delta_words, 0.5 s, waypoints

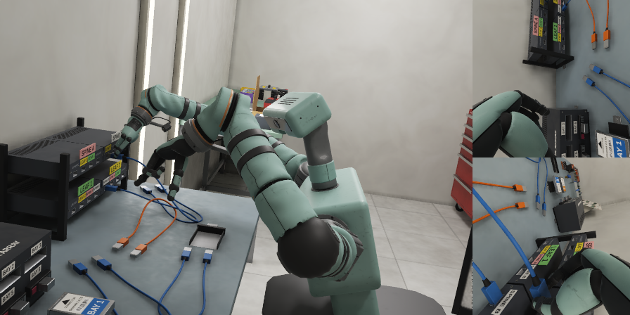R -305 388 1494, -48 88 7, -14 0 -99, 6, tips 15 26 104, 14 52 105, 5 38 53. L -119 301 933, -33 87 -37, 74 0 -68, 60, tips 13 10 103, 13 -88 104, 5 -37 63. Base. Camera 561, 3 23 97, 99 -11 0

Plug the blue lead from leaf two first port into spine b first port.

R right 6 down 2 near 1 tipaway 0 open 1t500499500i500501500m500500500 L left 1 close 1t500500500i500499500m500500500 B500500500
